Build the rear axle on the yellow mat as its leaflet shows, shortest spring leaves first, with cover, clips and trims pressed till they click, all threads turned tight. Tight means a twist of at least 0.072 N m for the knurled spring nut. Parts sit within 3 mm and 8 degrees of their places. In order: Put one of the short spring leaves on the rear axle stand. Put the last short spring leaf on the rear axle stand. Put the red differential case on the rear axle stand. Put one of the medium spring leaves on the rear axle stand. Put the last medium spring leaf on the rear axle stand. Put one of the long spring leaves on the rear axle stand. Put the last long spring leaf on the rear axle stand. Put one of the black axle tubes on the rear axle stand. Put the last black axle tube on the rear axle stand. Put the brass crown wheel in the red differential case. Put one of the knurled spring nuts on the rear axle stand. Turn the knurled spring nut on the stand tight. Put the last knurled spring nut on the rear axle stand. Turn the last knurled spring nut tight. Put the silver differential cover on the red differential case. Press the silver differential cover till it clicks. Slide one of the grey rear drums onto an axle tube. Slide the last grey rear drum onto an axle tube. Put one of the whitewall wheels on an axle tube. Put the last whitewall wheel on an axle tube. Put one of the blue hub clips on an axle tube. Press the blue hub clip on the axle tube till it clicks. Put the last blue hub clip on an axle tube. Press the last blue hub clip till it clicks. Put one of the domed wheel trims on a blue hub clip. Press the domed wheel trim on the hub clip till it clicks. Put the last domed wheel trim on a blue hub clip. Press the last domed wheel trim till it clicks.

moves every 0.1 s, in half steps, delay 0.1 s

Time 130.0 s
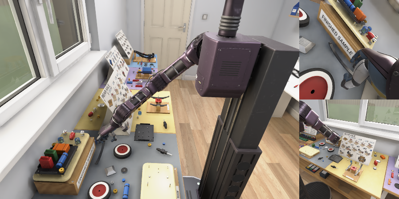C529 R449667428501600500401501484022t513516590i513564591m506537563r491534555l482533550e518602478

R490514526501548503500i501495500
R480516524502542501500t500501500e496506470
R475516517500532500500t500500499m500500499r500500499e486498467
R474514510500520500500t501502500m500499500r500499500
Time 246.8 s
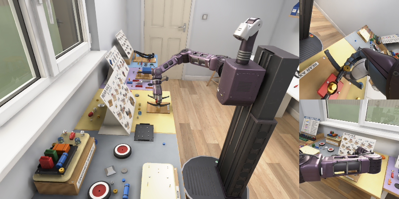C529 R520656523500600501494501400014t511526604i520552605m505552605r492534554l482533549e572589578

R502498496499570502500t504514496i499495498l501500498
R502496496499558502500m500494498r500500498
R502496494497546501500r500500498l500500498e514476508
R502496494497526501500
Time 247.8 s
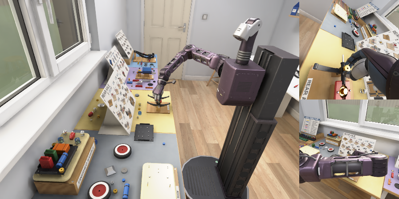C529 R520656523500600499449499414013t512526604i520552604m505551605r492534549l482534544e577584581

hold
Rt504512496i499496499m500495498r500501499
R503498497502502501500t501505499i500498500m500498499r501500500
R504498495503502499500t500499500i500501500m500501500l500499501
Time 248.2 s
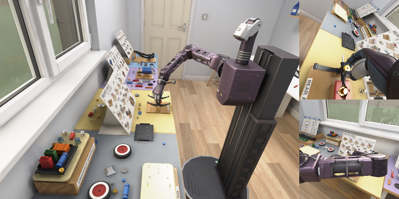C529 R520656523500600500449500414014t512526604i520552605m505552605r492535548l482534543e577584581

R502498494503498499500t500497500i500503500m500503500r500499501
R502498496502494501500t500496500i500504500m500504500
R503498499502482501500i500502500m500503500
R503500499500466500500
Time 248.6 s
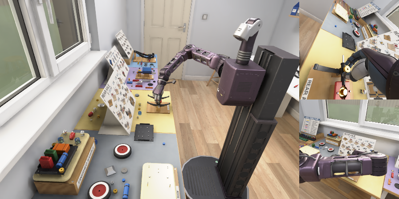C529 R521656522500600501454501411021t512521605i520556605m505555605r492534549l482533544e576584581

R501500498500452500500i500501500m500502500r500500502l500500501
R498500499500440500500t501500500l500500503
R500500500500426500500r500501504
R501500498500416500500t501505500i500498501m500496500r500500505l501500505e452516463
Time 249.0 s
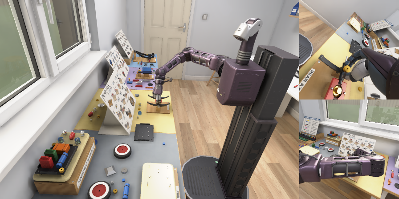C529 R521656523500600501495501400023t512521605i520556605m505557605r492534551l482533546e572589578

R501500498501412498500t500506500i500497501m500495500
R499498497501414498500t500505500i500496500
R501498498500442500500t500504499i500499499m500499499
R502498496502480501500t500508497i500498498m500498498r500500498l500500498
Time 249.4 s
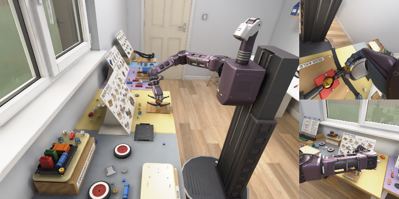C529 R520656523500600500549500413016t513524605i520553605m505553605r492534555l483533550e562592569

R503500497504526502500t501513495i499496498m499496497e512490513
R502500496502566501500r500500497
R503498497499586502500t501513496i499496499m500496499l500500498
R503498497499592502500m500497500r500500498
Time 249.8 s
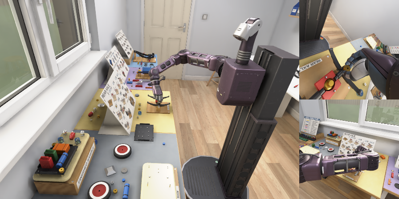C529 R521656523500600501514501401014t513526604i519552604m505552604r492534552l482533548e569590575

R502498496499584502500r499500498l501500498e544478535
R502496496499574502500r499500498l500500498
R502496496499562502500r500500498
R502498496500548500500r500500498l500500498
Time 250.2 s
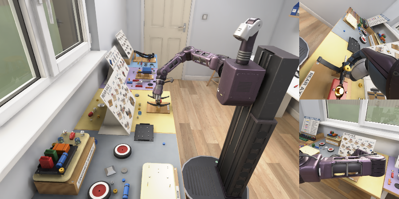C529 R521656523500600501461501408014t513526604i519552604m505552604r492534550l482533545e576585581

R502498496500530500500
hold
Rt502512497m500496498r500501499l500501499
hold
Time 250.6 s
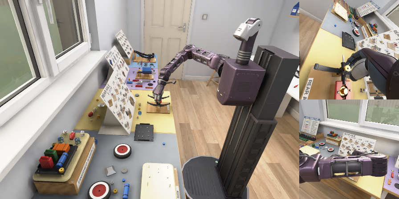C529 R521656523500600501449501414014t512526604i519552604m505552604r492534548l482534544e577584581

Rt502510497
R502498496499500502500t501504499i500499500m500499500
R502498496499502502500t500499500i500501500m500501500r500499501l500499500
R501498498500500500500t500498499i500503500m500503500
R501498498500494500500t500498500
R501498498500482500500i500501500
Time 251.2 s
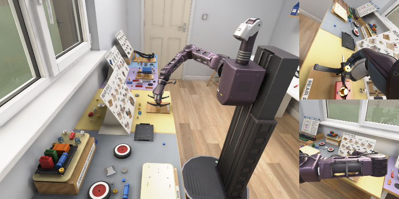C529 R521656523500600500449500414018t512523604i519554604m505554604r492533549l482533544e577584581

R501500498500466500500
R501500498500452500500m500501500r500500501l501500501
R501500498500440500500i500501501m500502501r500500502
R501500498500428500500r500500503l501499502
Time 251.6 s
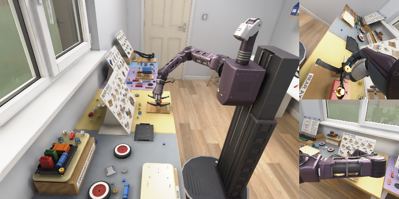C529 R521656522500600500474500403020t512522604i519554604m505555604r492533549l482533544e574588580

R501500498500416500500t500504500i501499501m500498501r500500506l500500506e452516463
R501500498502410501500t501502500i501500500m501500500l500500505
R501498498502412501500t501506499i500498499m500498499r500501502
R501498498500440500500t501510497i499496498m500496498r500501498l500501499
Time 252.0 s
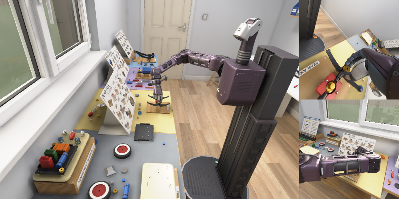C529 R521656522499600500534500406019t513523605i520555605m505555605r492533555l482533549e564592571

R501500498500480500500t501514496i499495499m500495498r500500497
R501500498502526501500t500513496r500500498l501500498
R502498496504566502500i500496499m500497499r500500498l501500498e537486537
R503498497502588501500r500500498
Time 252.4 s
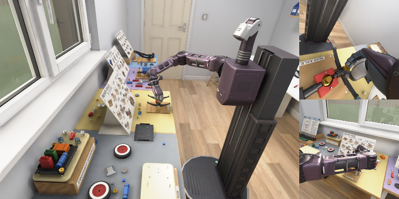C529 R520656523500600500538500407014t514526604i520552605m505552604r492534552l482533548e566591573

R503498497500592500500r500500498l500500498
R502498496500582500500r500500498l500500498
R502498496499572502500t502512496m500496499r500500498e531476524
R502498496497560501500r500500498l500500498
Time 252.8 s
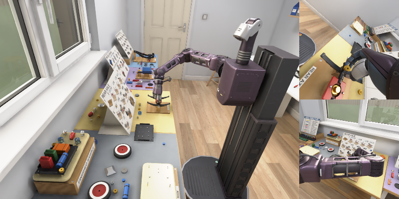C529 R521656523500600501476501403014t512526604i520552604m505553604r492534550l482534545e575587580

R502498496497546501500
R500498496500528500500
Rt503512497r499501499l500501499
hold
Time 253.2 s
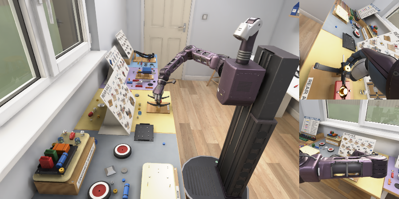C529 R521656523500600500449500414014t512526604i520551604m505552604r492534548l482534544e577585582

hold
R501500498500500500500t503513496r500501499l500501499
hold
Rr500501499
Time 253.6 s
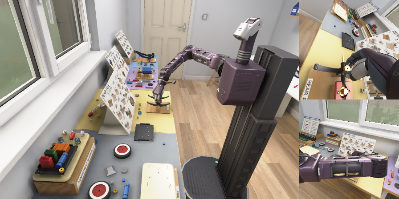C529 R521656523500600499448499414013t513526604i520551604m505552604r492535547l482535543e577585582

R502498496t503513496r500501500
Rt503512496
Rt501506499i499498500m500498500
R502500496502500501500t500499500i500501500m500501500r500499500
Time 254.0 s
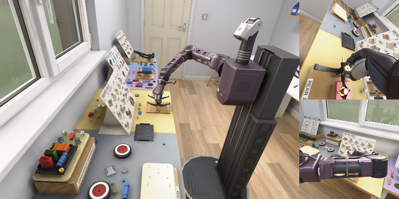C529 R521656523500600499448499414014t513526604i520551604m505552604r492536547l482535542e577585582

Rt500498500i500502500m500502500
R501500498503496499500t500498500i500503500m500503500
R500500500503484499500i500502500
R500500500502468501500
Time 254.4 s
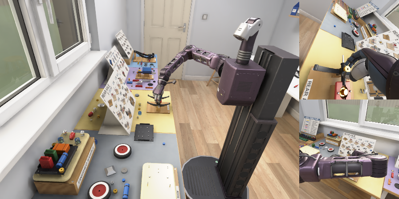C529 R521656522500600500450500413019t513523604i520554604m505554604r492535547l482535542e577585581

R501500498500452500500
R501500498500442500500t500499500i500501500m500501500r500500502l500499502
R501498498500430500500i500502501r500499505l500498504
R501498498500418500500t500501500i500502501m500500501r500499508l501498507e457514467
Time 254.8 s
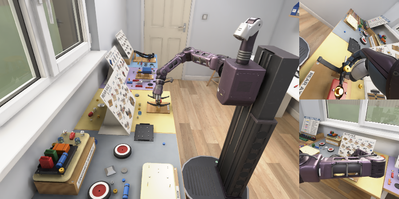C529 R521656523500600500485500401020t513522604i520555604m505556605r492535548l482535543e573590578

R501500498500412500500t500505500i500498501m500496501
R499500497502410501500i500496500
R501498498502434501500t500505499i500498499m500499499l500500501
R501498498t500509497i500498499m500499498r500500498l500500499
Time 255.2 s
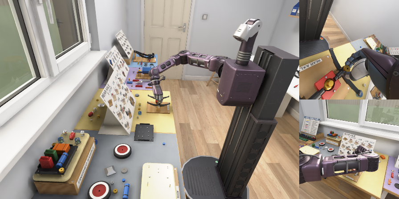C529 R520656522499600500545500411016t513524605i520553605m505553606r492534555l482533550e563592570

R503500499503518499500t500513496i499496499m500497498l500500498e508490508
R503500499502560501500i499496499r500500497
R502498496502586501500t501513496i499495499m500496499l501500498
R503498497500592500500r500500498l501500498
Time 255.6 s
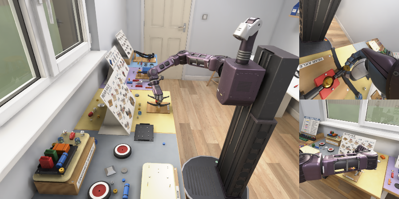C529 R520656523500600501525501403014t513526604i519552605m505553604r492534553l482533548e568591575

R502498496499586502500m500495498r500500498e549480540
R502498496499574502500r500500498l500500498
R502498496499562502500r500500498l500500498
R502498496499550502500
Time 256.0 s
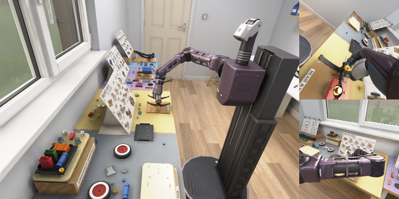C529 R521656523500600501467501406014t512526604i519552605m506552604r492533550l483533545e576587581

R502498496499534502500t503513496m499496499r500501498l500501498
hold
R502498496500504500500
hold
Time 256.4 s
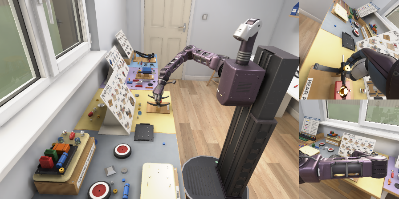C529 R521656523500600500449500414014t513526604i519552605m505552604r492534548l482534543e577585582

Rr499501499l500501499
Rl500501500
Rt501506498i500498499m500498499
Rt500499500i500501500m500501500r501499501l500499500
R501498498t500498500i500503500m500503500l500499500
R501500498501496498500t500497500i500504500m500504500
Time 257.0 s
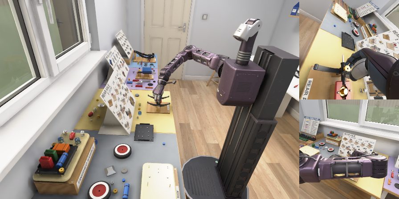C529 R521656522500600500448500414016t513524604i520552605m505553604r492534548l482534543e577585582

R501500498501484498500i500503500
R501500498500470500500m500501500e490508494
R500498500502454501500m500501500r500500501l500500501
R500500500502442501500i500501500l500499502
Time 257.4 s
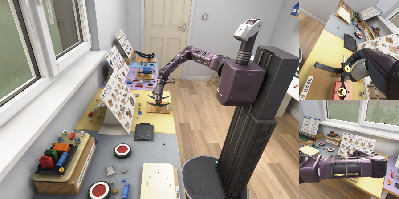C529 R521656523500600500462500407021t513522604i520556605m505556604r492534548l482534543e575586580

R501500498500430500500r499500504l501499505
R501500498500418500500t500501501i500501501m501500501r499500506
R501500498500410500500t500505501i500497501m501497501l500500505e448516457
R501500498500410500500t500505500r500500503l500500503
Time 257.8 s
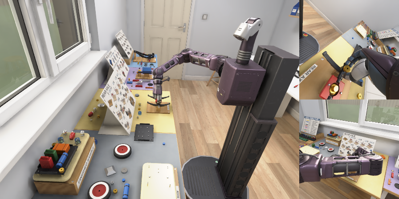C529 R521656523500600501515501401022t513522605i520557605m505556605r492534553l482533548e567591574

R501498498500434500500i500498500m500499500
Rt500508498i500497499m499498499r500500499l500500499
R501498498503518499500t500503499m500498500r500500501l501500500e508492508
R503498499502560501500i500498500m500498500l501500500
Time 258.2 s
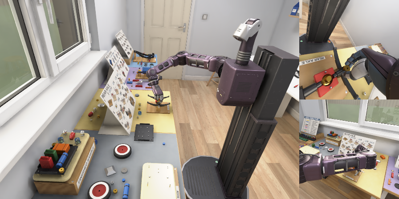C529 R520656523500600500549500413016t513525605i520553605m505554605r492534555l482533550e563592570

R503498497502584501500t500506498r500500501
R503500499500590500500t501512497i499496499m500497498r500500498l500500498e554484546
R501498498499584502500t502516495i499494498m499495497
R502498496499576502500t503515496r500500497l500500498
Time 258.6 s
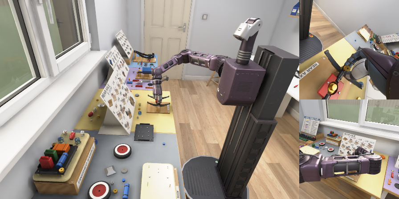C529 R521656523501600501493501400014t512526604i520553605m506553605r492534555l483533549e573589579

R502498496499564502500i499493498m500494498l500500498
R502498496500550500500r500500498
R500496496500532500500r500500498l501500498e506478502
R502498496500514500500t503513496i499495498m500495498r500500498
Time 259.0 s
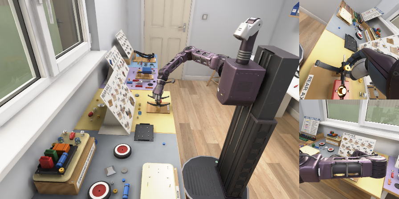C529 R521656523500600501452501412013t512526605i520552605m506552605r492534552l482533547e577584581

R502498496t503511497i500496499m499497499r500500498l500500498
Rt503508498i500498499m499498499r500500498
Rt502506498m500499499
R502498496500500500500t501503500i500499500m500499500
